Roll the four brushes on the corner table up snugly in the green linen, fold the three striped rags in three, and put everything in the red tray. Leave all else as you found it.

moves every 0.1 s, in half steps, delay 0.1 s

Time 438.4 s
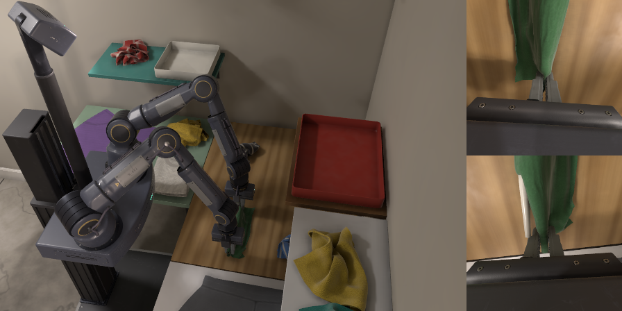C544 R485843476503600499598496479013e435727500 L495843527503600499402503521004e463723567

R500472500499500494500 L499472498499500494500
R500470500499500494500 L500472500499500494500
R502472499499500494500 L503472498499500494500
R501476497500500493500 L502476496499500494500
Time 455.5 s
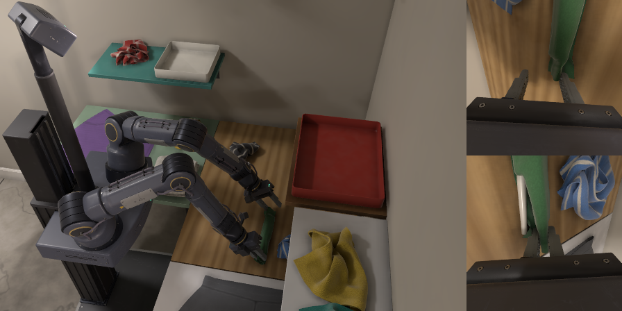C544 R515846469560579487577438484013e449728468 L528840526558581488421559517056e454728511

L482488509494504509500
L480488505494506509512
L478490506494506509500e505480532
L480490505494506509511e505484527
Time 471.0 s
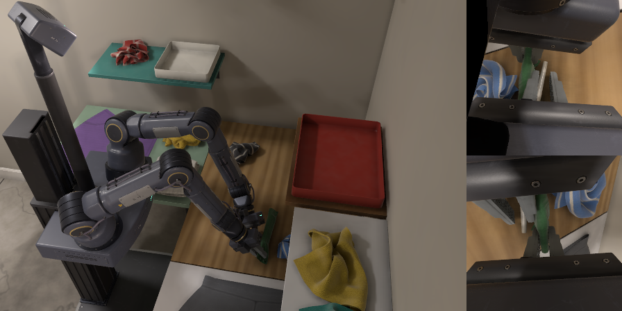C544 R515842469560579487577438484013e448724469 L510844478527564428418554518017e465734529

L500504493
hold
L499500498
hold
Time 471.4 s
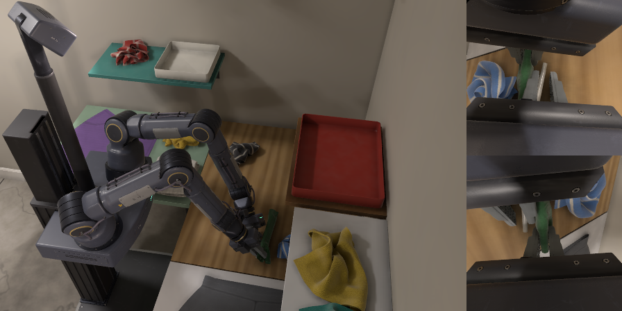C544 R515842469560579487577438483013e448724469 L510845477527564428418554518017e465735529

hold
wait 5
L496494505
L490490511
L488486514
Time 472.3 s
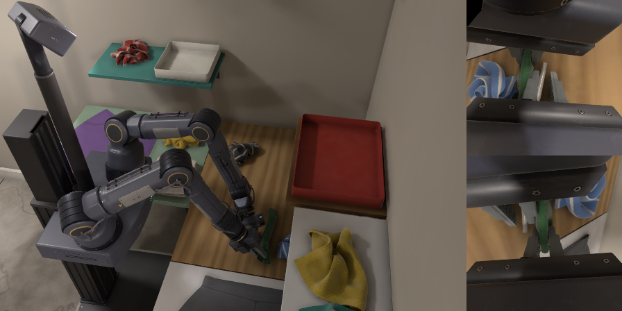C544 R515842469560579487577438484013e448724469 L510845478527564428418554518017e465735529

L487484517
L491484520
L492484521503500501497
R500498500 L498482524509496506500
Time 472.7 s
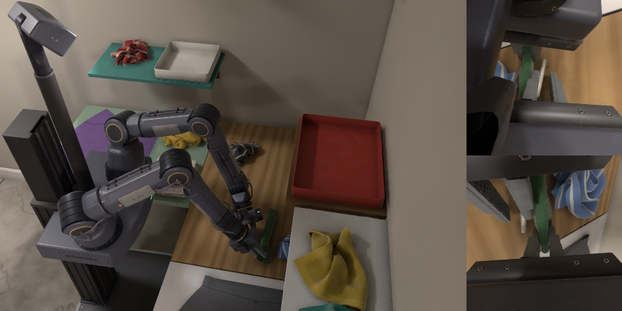C544 R515842469560579487577438484013e448724469 L508842482527565429418554518017e464731531

R500500500 L505478527517494513496
R500504500 L514476534524492516500
R501506497 L519474540524492516500
R502506499 L521476546524490516500
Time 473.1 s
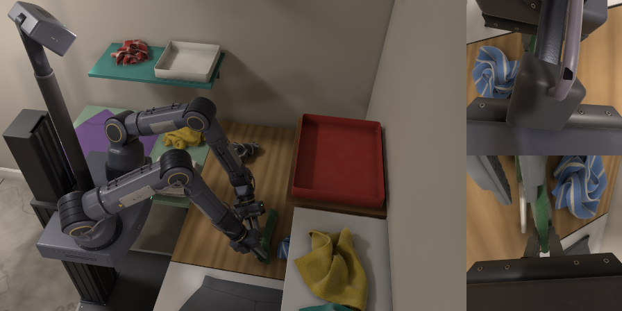C544 R516842469560579487577438484013e448725469 L510837488524576439412544520013e461724530

R502506499 L522478548524490516497
R502506499 L521484546524490516500
R502506499 L522488548524492516500
R502506499 L521494546523494514500
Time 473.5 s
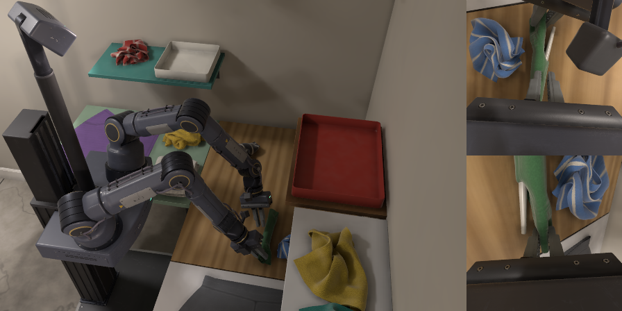C544 R517844469560579487577438483013e449726468 L515833498518587454407530520010e457719523

R501506497 L521498546523494512496
R501504497 L521504546522494510500
R502502499 L520504544521496508495
R500502500 L518504541520496509500
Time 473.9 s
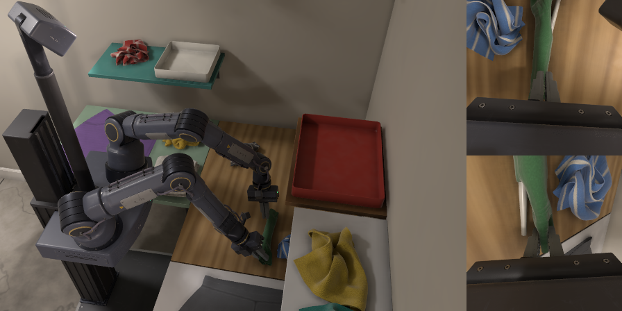C544 R517845469560579487577438483013e449728468 L520833508511595470404518521000e456724516

R500502500 L516502537520496509500
L509502523513498506500
hold
hold
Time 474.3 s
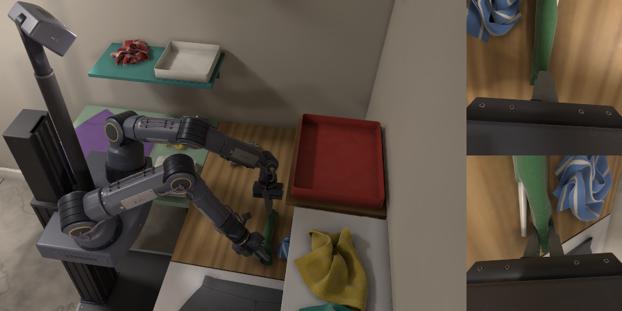C544 R518846469560579487577438483013e450728468 L523834515506598481403510521000e457729514

hold
hold
R499498498500500500510
R500496500500500500508
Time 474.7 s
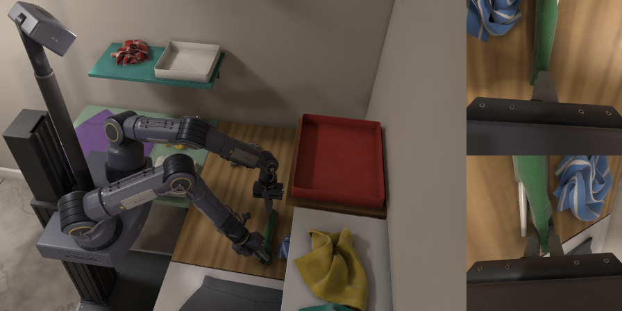C544 R518846469560579487577438483013e450728468 L523834514506598481403510521000e457730513

R502496499
R502496499500500500512
R502496499
R502494499500500500508
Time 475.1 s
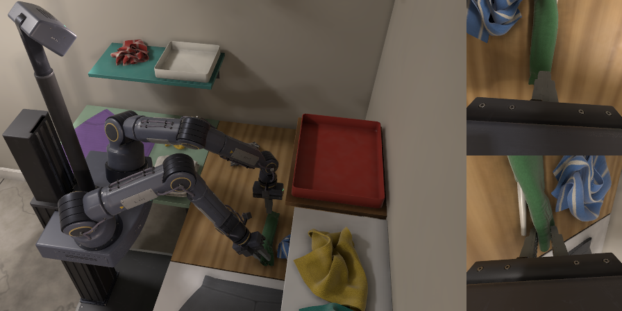C544 R518845469560579488577439483021e450728468 L523834514506598481403510521000e457730513

R502494499
R503494498499500498503
hold
R501496497500500500500
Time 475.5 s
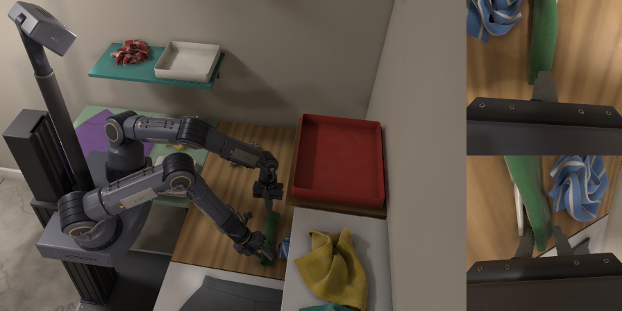C544 R519844468561579487577438483032e449728468 L523834514506598481403510521000e457730513

hold
R501496497500500500503
R499498494
R496496486
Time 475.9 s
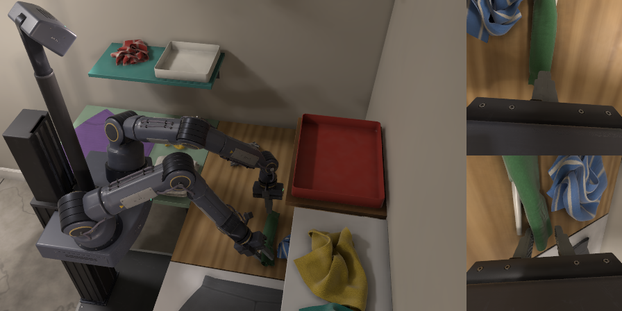C544 R520844468560579487577438484035e449728469 L523834514506598481403510521000e457730513

R492496475
R492496467
R491496470
R494496478501500502505
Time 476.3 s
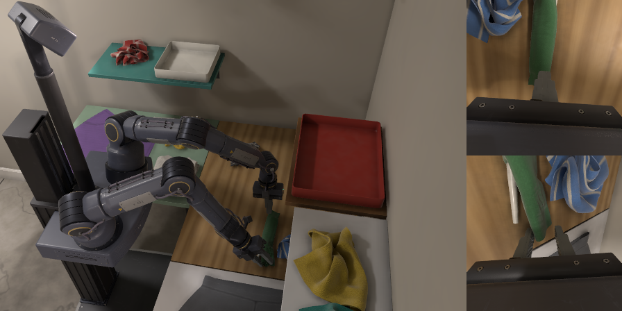C544 R519844462560579487577438483035e450727463 L523834514506598481403510521000e457730513

R489496486504498514500
R483496492509498527508
R483486503514498531500e473504629
R480478510516496530504
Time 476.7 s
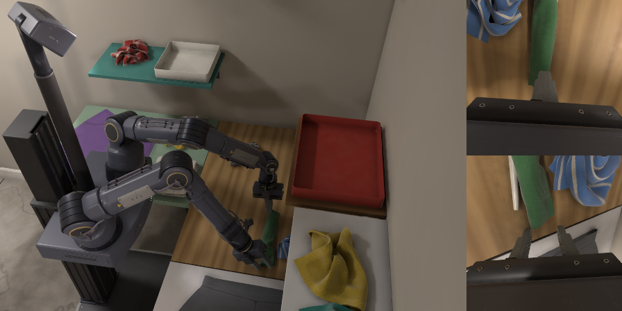C544 R516843460550586492584450482043e448725467 L523834514506598481403510521000e457730513

R473478505514498534500
R468484501514498534503
R470486504515498536500e505510497
R475488501512498532500
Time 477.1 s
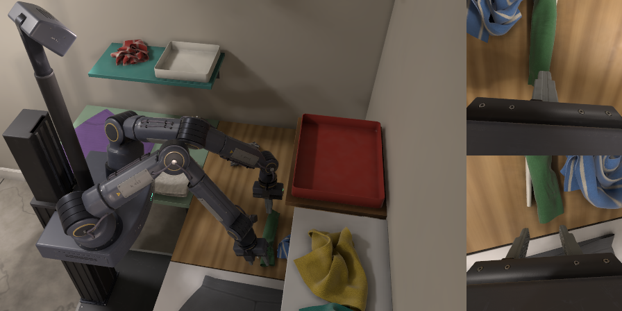C544 R511839461528596503594473479050e444726483 L523834514506598481403510521000e457730513

R486494499507498519500
R493498500
R497498502501500502500
hold
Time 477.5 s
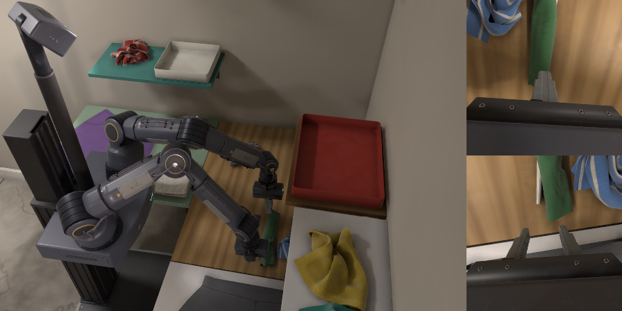C544 R509838461516598507597486479050e446727480 L523834514506598481403510521000e457730513

hold
R498506504501500502485 L513504494500500496510
R495512508501500506469 L527512491500500488517
R493518511501500509500 L537518487501500486500
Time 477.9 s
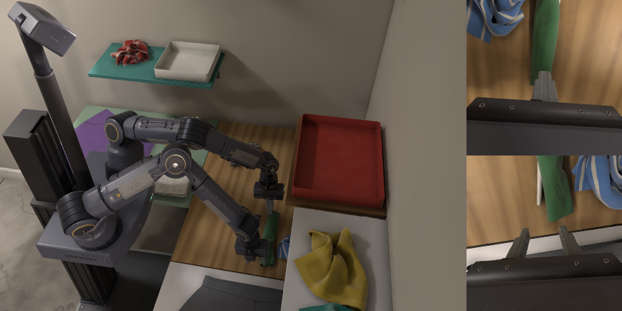C544 R509839462514599508597487479050e446728480 L525835514509598481403513520000e457730513

R493518511500500507460 L537518487501500486525e514524508
R495518510500500507462 L530516489499500487500
R496516509500500507500 L524514493500498488500
R497516507 L510512494500500493500
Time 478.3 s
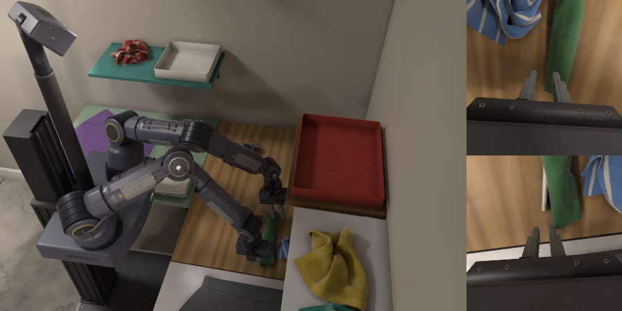C544 R508843464508599507598493479008e447733482 L532839511518596481405522520025e459734514

R499514505501500502495 L502510496
R499512505501500502500 L497508499
R499512505 L497508499
R499510505 L497506499
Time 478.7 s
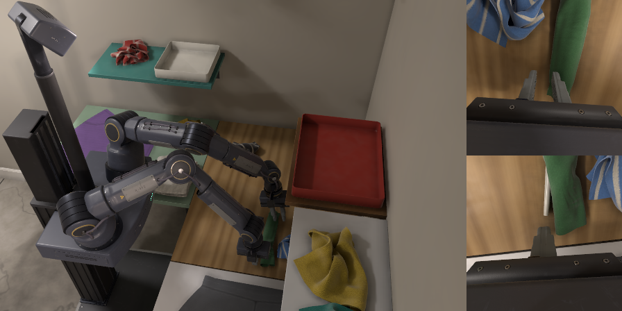C544 R508846465506600508598496479000e448736482 L533842511520596481405524521025e459737514

R498510504 L499506498
R499506503501500502500 L497504499
R498504501 L497502499
hold
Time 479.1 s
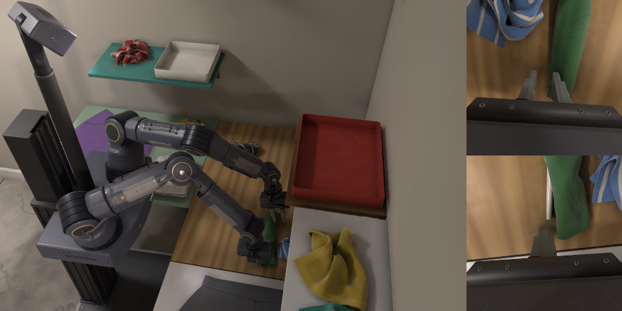C544 R508848466505600508598497479000e449738482 L533843511520596481405524520025e460738514

hold
R500498500
hold
hold
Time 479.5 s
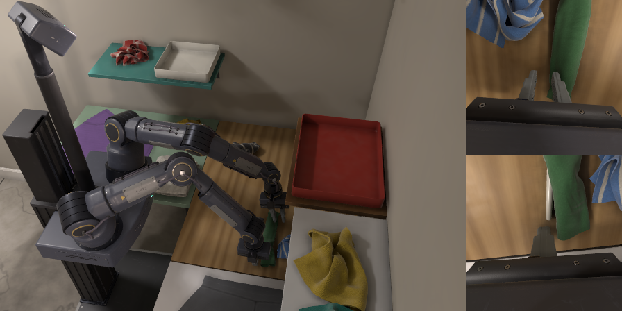C544 R508848466505600508598497479000e449739482 L533843510520596481405524520025e460738514

hold
L498500501
L498502501
L497504499
L497504499
L497504499
